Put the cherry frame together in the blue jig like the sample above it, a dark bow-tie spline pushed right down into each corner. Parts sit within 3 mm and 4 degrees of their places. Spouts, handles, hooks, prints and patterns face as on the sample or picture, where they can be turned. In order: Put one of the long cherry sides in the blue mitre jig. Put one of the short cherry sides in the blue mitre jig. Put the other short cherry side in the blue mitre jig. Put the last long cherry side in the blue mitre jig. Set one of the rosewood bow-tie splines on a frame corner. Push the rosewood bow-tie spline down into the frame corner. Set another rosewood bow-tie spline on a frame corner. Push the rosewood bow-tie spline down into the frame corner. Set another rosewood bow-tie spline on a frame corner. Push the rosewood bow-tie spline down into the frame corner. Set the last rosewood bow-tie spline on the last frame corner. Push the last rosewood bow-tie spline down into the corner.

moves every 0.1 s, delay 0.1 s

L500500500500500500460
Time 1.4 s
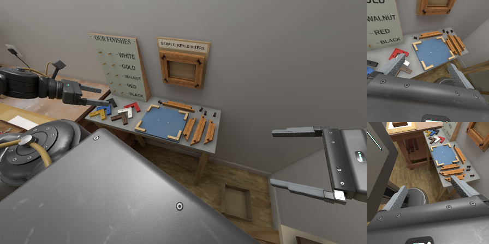C551 R551568279430561537536486592110e643512208 L413587353564562546562493422110e354554260

L505504503500502501460
L514510509501505502460
L524517516501508503473
L532523522502509504500
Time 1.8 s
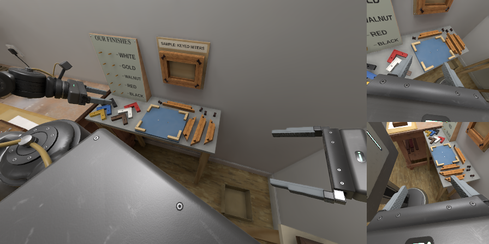C551 R551568279430561537536486592110e643512208 L417590355565562543559495419069e354554264

L536527525502510505500
L537527525502510505500
L538527525502510504500e509504554
L538527524503510504500
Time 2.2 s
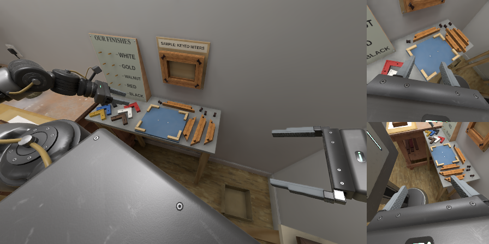C551 R551568279430561537536486592110e643512208 L432601365566566535546501411063e354554283

L537526524503510504500
L537526524503510504500
L537527525503509504500
L537527525503509504500
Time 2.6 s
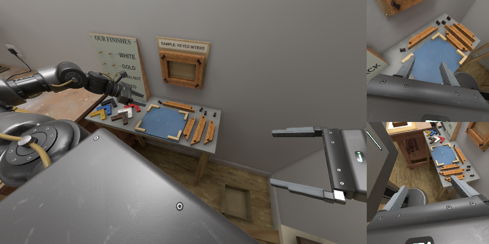C551 R551568279430561537536486592110e643512208 L448612376567568528532506406063e360554306

L537527524503510504500
L537526524504510503500
L537526525504509503500
L537526525504509503500
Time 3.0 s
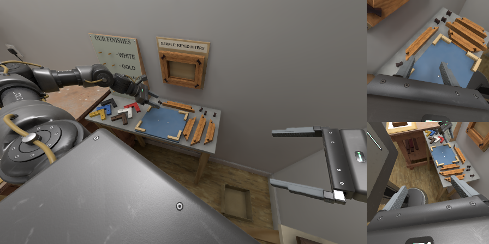C551 R551568279430561537536486592110e643512208 L464624387567571521518512402063e373553328

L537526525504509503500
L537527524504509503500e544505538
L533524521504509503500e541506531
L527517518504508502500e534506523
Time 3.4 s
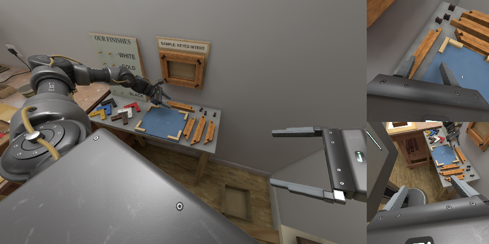C551 R551568279430561537536486592110e643512208 L480635397567573515503518402063e390555345

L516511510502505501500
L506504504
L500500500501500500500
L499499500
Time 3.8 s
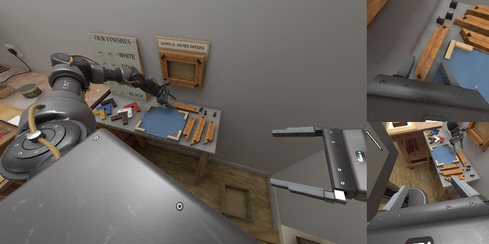C551 R551568279430561537536486592110e643512208 L485639401567573513497520402063e400557352

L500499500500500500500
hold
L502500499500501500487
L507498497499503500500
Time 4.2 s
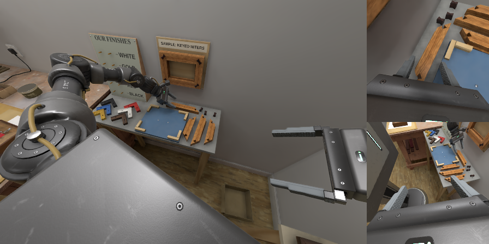C551 R551568279430561537536486592110e643512208 L485639401567573513497521402063e400557352

L512498496498506500500
L516500495498507501500
L515503495498507501500
L509503497
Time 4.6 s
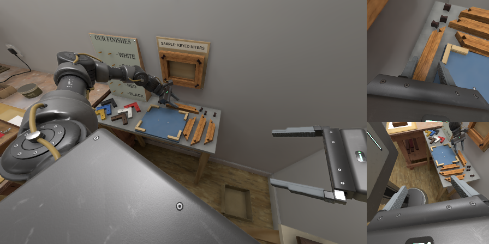C551 R551568279430561537536486592110e643512208 L491639399567574506488518402050e404557354

L503501499
hold
hold
L509509500
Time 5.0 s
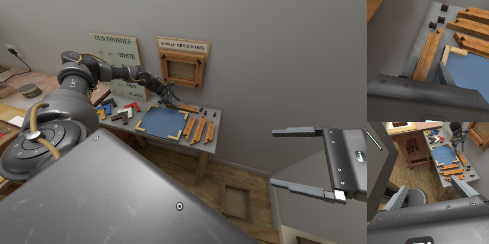C551 R551568279430561537536486592110e643512208 L492640399567574504486518403050e406557355

L517519501
L518520501
L513514501
L506507500
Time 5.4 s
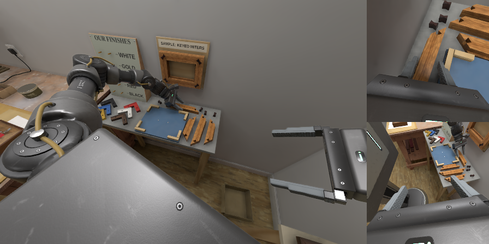C551 R551568279430561537536486592110e643512208 L498646399567574504486517403050e411561357

hold
hold
L500500500500500500460
L501500500500500500460
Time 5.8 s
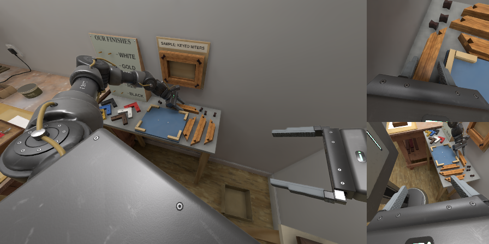C551 R551568279430561537536486592110e643512208 L499647399567574504486518403050e413562358

L500500500500500500460
hold
hold
hold
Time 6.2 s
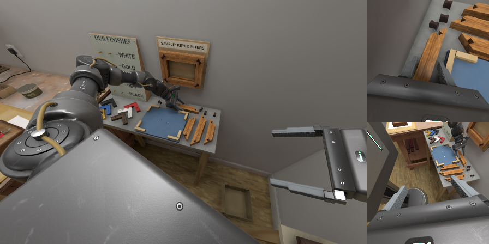C551 R551568279430561537536486592110e643512208 L499647399567574504486518403050e413562358

L500500500500500500460
L501500500500500500490
L500499499500500500490
L499490498500500500490
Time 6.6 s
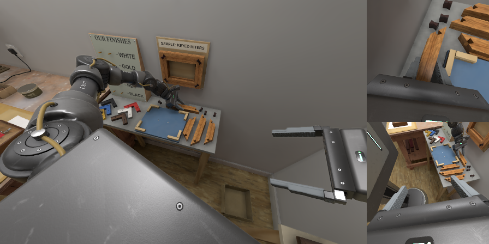C551 R551568279430561537536486592110e643512208 L499647399567574504486518403039e413562358

L498480495
L492474487499501500500
L485475478499503500500
L476482468499504500500
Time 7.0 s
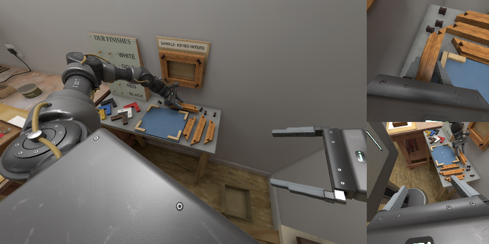C551 R551568279430561537536486592110e643512208 L497639395567574503486517403039e409558356

L470489460499504500500
L466495456498504500500
L467497456498504500500
L467499455498504500500
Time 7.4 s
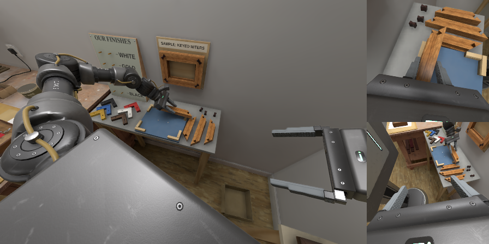C551 R551568279430561537536486592110e643512208 L484635379567574498480516403039e394555348

L467499455498504500500
L467500455498504500500
L468501456498504500500
L473502463498503500500
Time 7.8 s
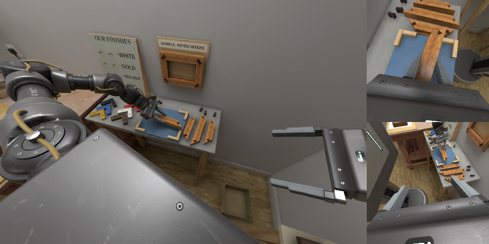C551 R551568279430561537536486592110e643512208 L470635360566574493475514404039e379555335

L480503473499503501500
L489502486
L497501496
L500500500
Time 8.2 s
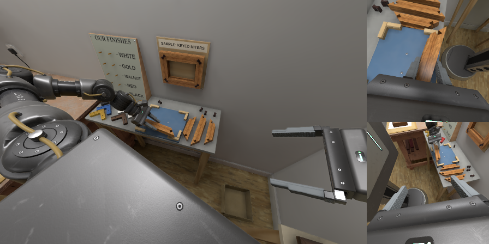C551 R551568279430561537536486592110e643512208 L463636350566575491472512405039e371554326

hold
hold
L500499501501496499500
L501500501502492499500
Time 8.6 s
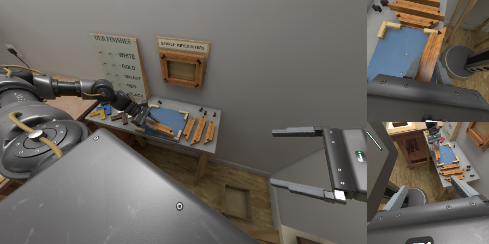C551 R551568279430561537536486592110e643512208 L463636350566575491472512405039e371554326

L500501501502490499500
L500500501502491500500
L500500501502494500500
L501502500
